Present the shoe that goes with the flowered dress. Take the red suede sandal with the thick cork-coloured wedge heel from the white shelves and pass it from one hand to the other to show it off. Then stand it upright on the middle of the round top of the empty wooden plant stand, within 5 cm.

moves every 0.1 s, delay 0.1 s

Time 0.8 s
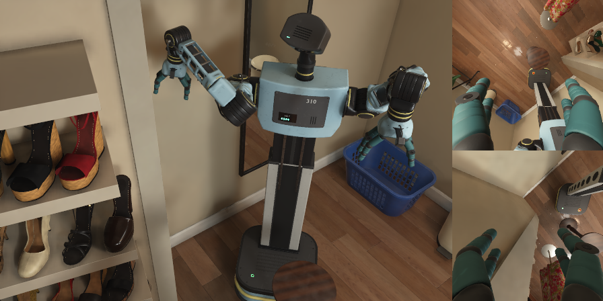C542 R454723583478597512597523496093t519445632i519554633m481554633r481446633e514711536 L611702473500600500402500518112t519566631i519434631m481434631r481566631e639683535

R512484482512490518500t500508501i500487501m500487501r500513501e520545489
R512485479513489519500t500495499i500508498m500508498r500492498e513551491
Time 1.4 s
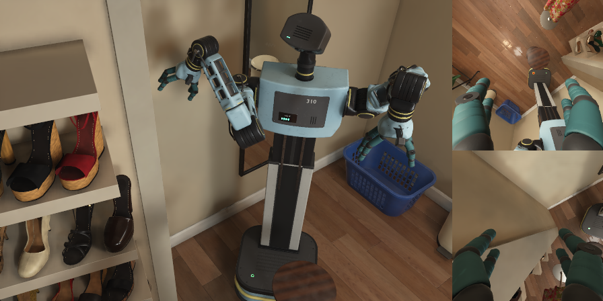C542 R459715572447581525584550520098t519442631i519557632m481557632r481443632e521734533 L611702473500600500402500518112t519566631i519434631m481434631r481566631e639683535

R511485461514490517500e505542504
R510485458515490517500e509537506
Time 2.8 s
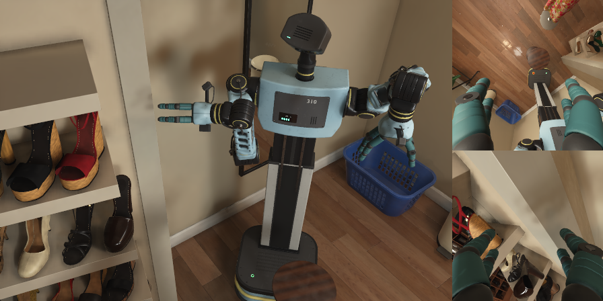C542 R459697509405515526530552580099t519442631i519558631m481558631r481442631e518754536 L611702473500600500402500518112t519566631i519434631m481434631r481566631e639683535

R459492443518488508500
R451494449518488507500
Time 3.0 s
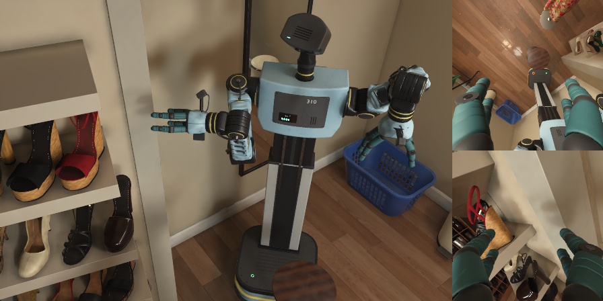C542 R455696502403509522524547585099t519442631i519558631m481558631r481442631e516753535 L611702473500600500402500518112t519566631i519434631m481434631r481566631e639683535

R447495459516488505500
R445497469514488503500
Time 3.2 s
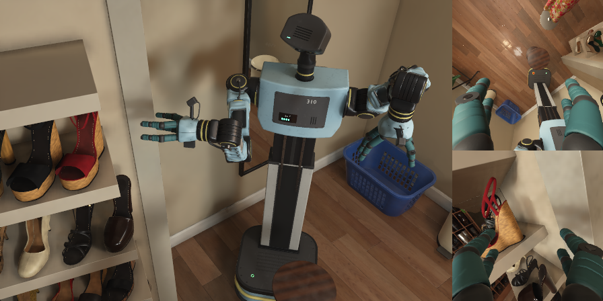C542 R446695491401503516516537592099t519442631i519558631m481558631r481442631e511749534 L611702473500600500402500518112t519566631i519434631m481434631r481566631e639683535

R451499479511490502500
R461499487508492501500
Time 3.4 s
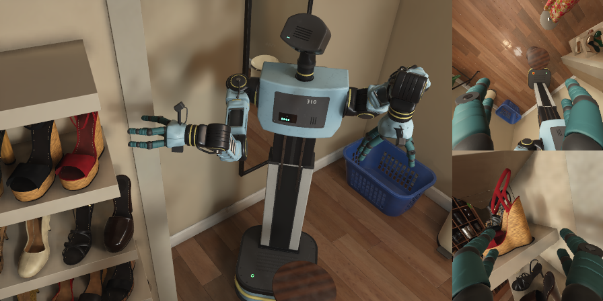C542 R438695487401501511511530595099t519442631i519558631m481558631r481442631e507747534 L611702473500600500402500518112t519566631i519434631m481434631r481566631e639683535

R473499494505495501500
R485499498503497500500
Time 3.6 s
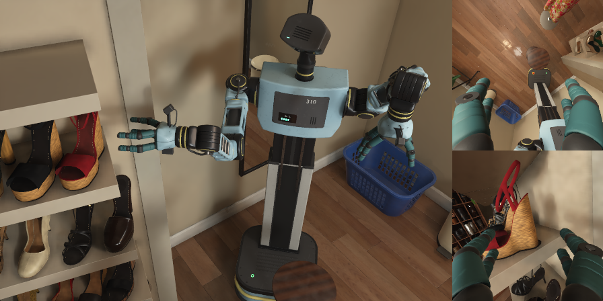C542 R433695485400500508508527596099t519442631i519558631m481558631r481442631e505747534 L610702473500600500402500518112t519566631i519434631m481434631r481566631e639683535

hold
hold
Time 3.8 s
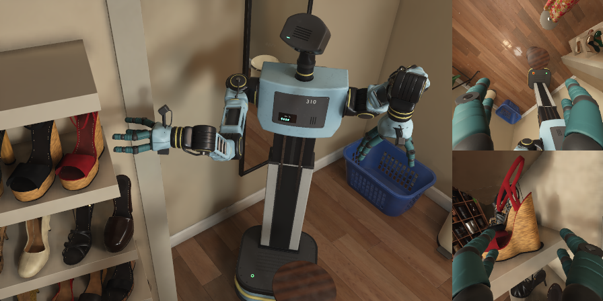C542 R431695484400500507507526596099t519442631i519558631m481558631r481442631e504747534 L611702473500600500402500518112t519566631i519434631m481434631r481566631e639683535

hold
hold
hold
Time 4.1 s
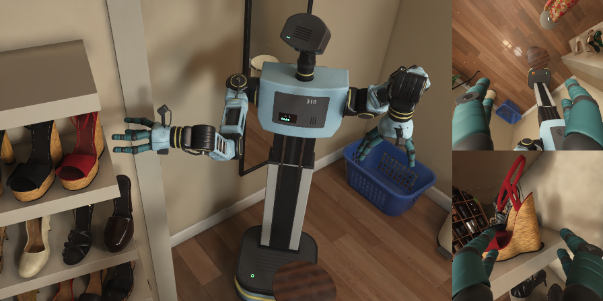C542 R431695484400500507506526596099t519442631i519558631m481558631r481442631e504747534 L611702473500600500402500518112t519566631i519434631m481434631r481566631e639683535

hold
R500499503
R500498504
hold
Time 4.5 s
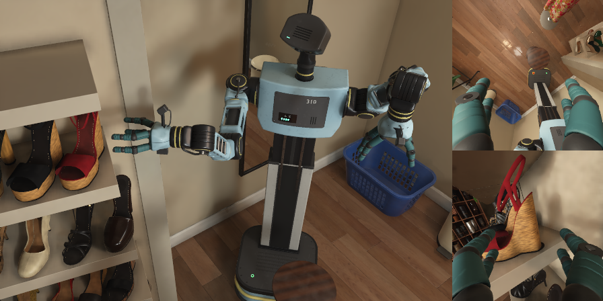C542 R431695485400500507506526596099t519442631i519558631m481558631r481442631e504747534 L611702473500600500402500518112t519566631i519434631m481434631r481566631e639683535

hold
hold
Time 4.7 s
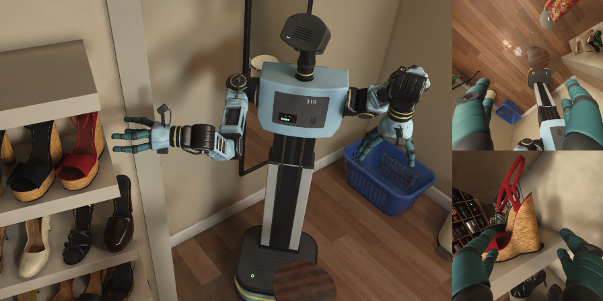C542 R431694485400500507506526596099t519442631i519558631m481558631r481442631e504747534 L611702473500600500402500518112t519566631i519434631m481434631r481566631e639683535

R492500500498502501500t500503500i500497500m500497500r500503500
R483501498496505501500t500507501i500489502m500489502r500511502
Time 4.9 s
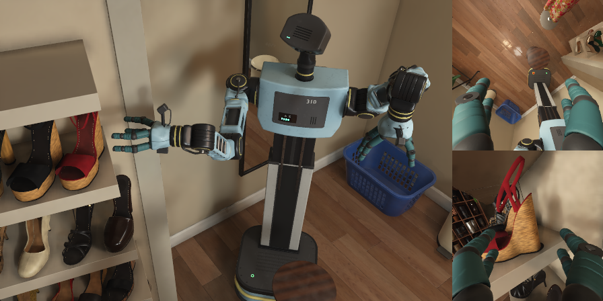C542 R431694485400500507506526596099t519442631i519558631m481558631r481442631e504747534 L611702473500600500402500518112t519566631i519434631m481434631r481566631e639683535

R470501498494507501500t500503500i500497500m500497500r500503500
R461502498494507500500t500509501i500486501m500486501r500514501
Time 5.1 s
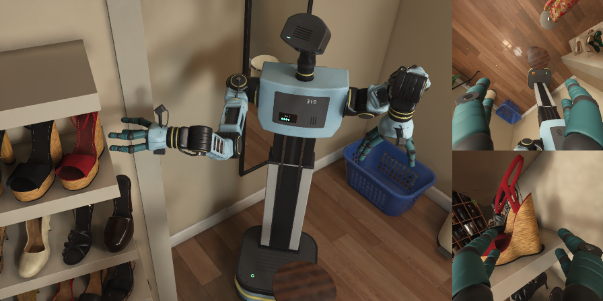C542 R428694484400499510509528596090t519447632i519553632m481553632r481447632e503745534 L611702473500600500402500518112t519566631i519434631m481434631r481566631e639683535

R457501502t500500499i500501499m500501499r500499499
R458500505497502500500t500497499i500504499m500504499r500496499
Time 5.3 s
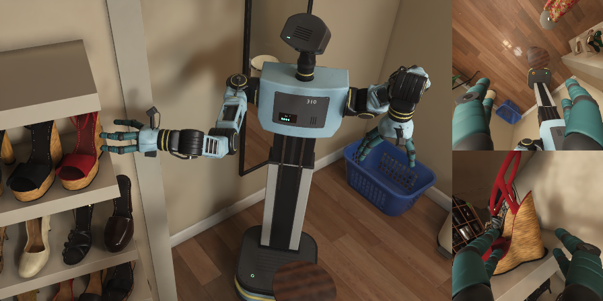C542 R422695484401499514513531594082t519450632i519548632m481548632r481452632e499741534 L611702473500600500402500518112t519566631i519434631m481434631r481566631e639683535

R464500507t500495499
R471499507
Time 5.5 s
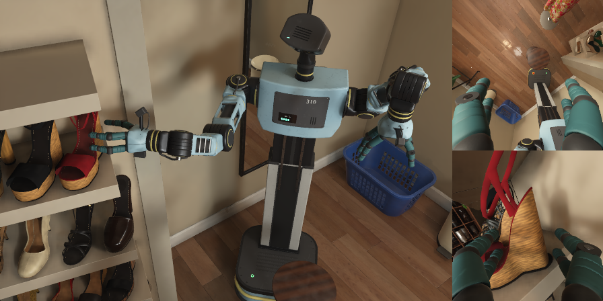C542 R415695484401500516515532593088t519447631i519552632m481552632r481448632e496737535 L610702473500600500402500518112t519566631i519434631m481434631r481566631e639683535

R482499505
R491499503
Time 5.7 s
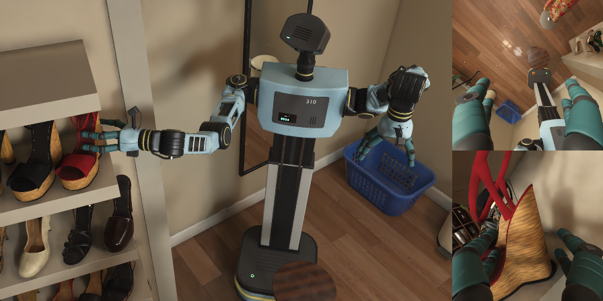C542 R409695485401500515515533593092t519446631i519554631m481554631r481446631e492735536 L610702473500600500402500518112t519566631i519434631m481434631r481566631e639683535

hold
hold
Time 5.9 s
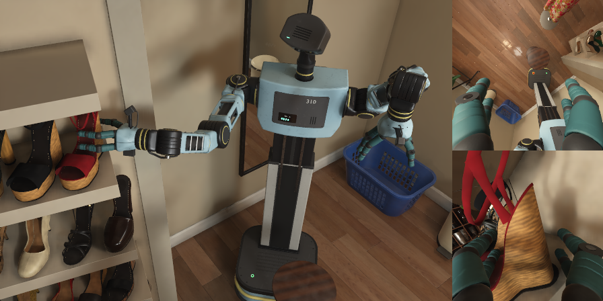C542 R409695485401500515514533593092t519446631i519554631m481554631r481446631e492735536 L610702473500600500402500518112t519566631i519434631m481434631r481566631e639683535

hold
hold
R501499503
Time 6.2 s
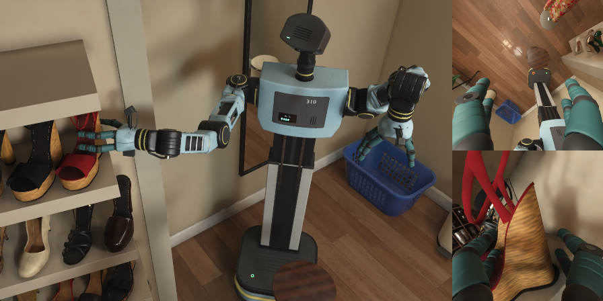C542 R409695485401500515514533593092t519446631i519554631m481554631r481446631e492735536 L611702473500600500402500518112t519566631i519434631m481434631r481566631e639683535

hold
Rt500512500i500489500m500489500r500511500
hold
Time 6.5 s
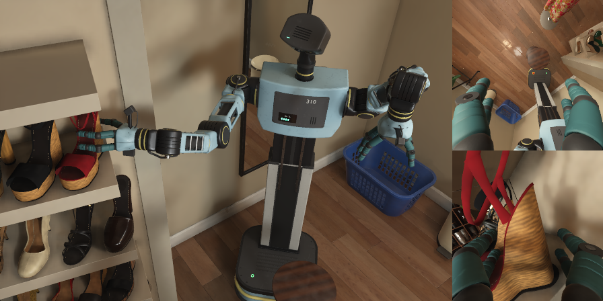C542 R409695485401500515514533593092t519446631i519554631m481554631r481446631e492735536 L611702473500600500402500518112t519566631i519434631m481434631r481566631e639683535

Rt500512500i500489500m500489500r500511500
Rt500512500i500489500m500489500r500511500
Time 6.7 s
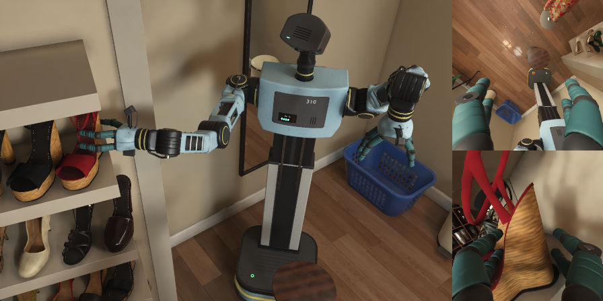C542 R409695485401500515514533593074t519456631i519546631m481546631r481454631e492735536 L611702473500600500402500518112t519566631i519434631m481434631r481566631e639683535

Rt500512500i500489500m500489500r500511500
Rt500512500i500489500m500501500r500499500
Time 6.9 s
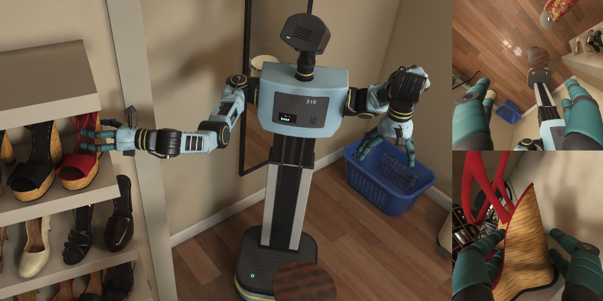C542 R409695485401500515514533593062t519463631i519540631m481543631r481457631e492735536 L611702473500600500402500518112t519566631i519434631m481434631r481566631e639683535

Rt500499500i500488500
Rt500509498i500487498m500483499r500516499
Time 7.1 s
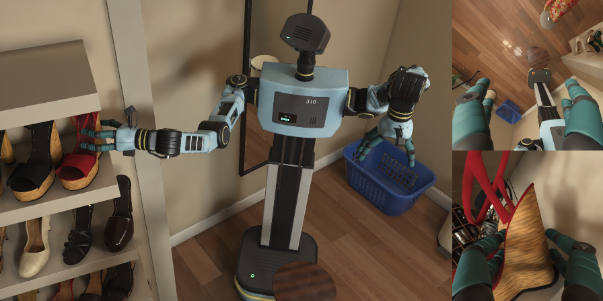C542 R409695485401500515514533593052t519466632i519534631m481544631r481457631e492735536 L611702473500600500402500518112t519566631i519434631m481434631r481566631e639683535

Rt500520494i500473492m500464493r500533493
Rt500530490i500462484m500453485r500546486
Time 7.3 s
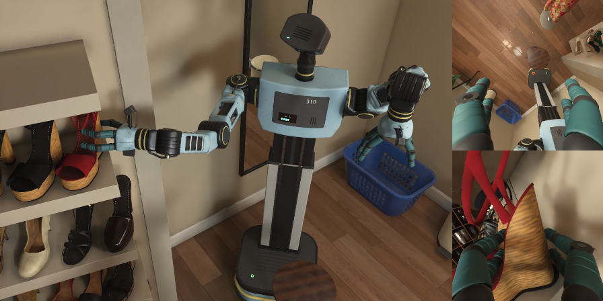C542 R409695485401500515514533593049t519467631i519531631m481542631r481459631e492735536 L611702473500600500402500518112t519566631i519434631m481434631r481566631e639683535

Ri500463485
hold
Rt500527491
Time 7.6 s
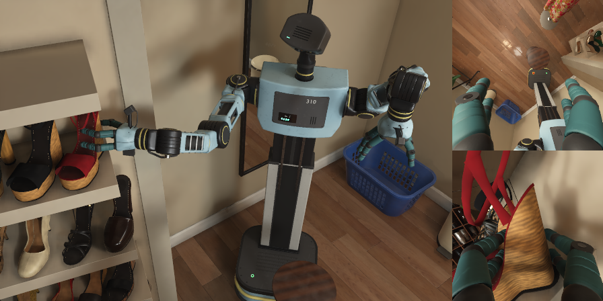C542 R409695485401500515514533593047t519468630i519531631m481541631r481460631e492735536 L611702473500600500402500518112t519566631i519434631m481434631r481566631e639683535

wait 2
R501497502
R501494502
R503491501
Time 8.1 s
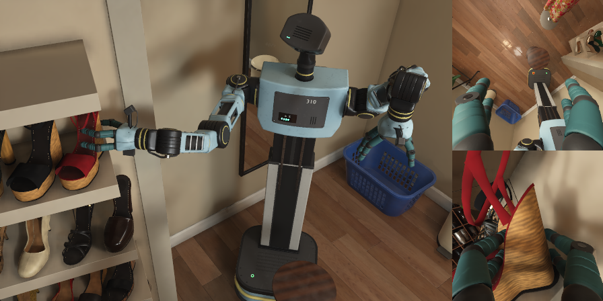C542 R409695485401500515514533593047t519468630i519531631m481541631r481460631e492734536 L611702473500600500402500518112t519566631i519434631m481434631r481566631e639683535

R506490501
hold
